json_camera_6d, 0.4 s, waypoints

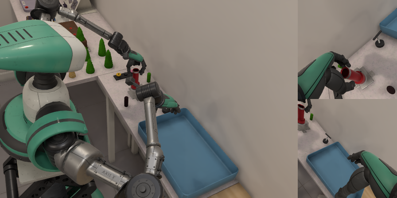R 44 66 1119, -7 74 67, 68 -46 58, 96, tips 15 -12 123, 21 106 124, 4 106 125, -13 107 122, -28 104 102. L -69 -136 1503, -8 75 66, -93 18 -32, 40, tips 15 -19 124, 24 -74 126, 6 -74 125, -10 -40 66, -21 -39 60. Base. Camera 1057, 7 -74 -67
{"right": {"position": [0.044, 0.066, 1.119], "rotation": [-0.733, -0.490, 0.471, 0.677, -0.457, 0.577], "gripper": 0.096, "thumb": [0.015, -0.012, 0.123], "index": [0.021, 0.106, 0.124], "middle": [0.004, 0.106, 0.125], "ring": [-0.013, 0.107, 0.122], "little": [-0.028, 0.104, 0.102]}, "left": {"position": [-0.069, -0.136, 1.503], "rotation": [0.361, 0.637, -0.681, -0.929, 0.181, -0.322], "gripper": 0.040, "thumb": [0.015, -0.019, 0.124], "index": [0.024, -0.074, 0.126], "middle": [0.006, -0.074, 0.125], "ring": [-0.010, -0.040, 0.066], "little": [-0.021, -0.039, 0.060]}, "base": [0.000, 0.000, 0.000]}

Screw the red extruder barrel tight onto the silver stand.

{"right": {"position": [0.044, 0.065, 1.119], "rotation": [-0.733, -0.490, 0.472, 0.677, -0.458, 0.577], "gripper": 0.096, "thumb": [0.015, -0.012, 0.123], "index": [0.021, 0.106, 0.124], "middle": [0.004, 0.106, 0.125], "ring": [-0.013, 0.107, 0.122], "little": [-0.028, 0.104, 0.102]}, "left": {"position": [-0.069, -0.139, 1.505], "rotation": [0.918, 0.313, -0.244, -0.389, 0.588, -0.709], "gripper": 0.041, "thumb": [0.015, -0.019, 0.124], "index": [0.024, -0.074, 0.126], "middle": [0.006, -0.074, 0.125], "ring": [-0.010, -0.040, 0.066], "little": [-0.021, -0.039, 0.060]}, "base": [0.000, 0.000, 0.000]}
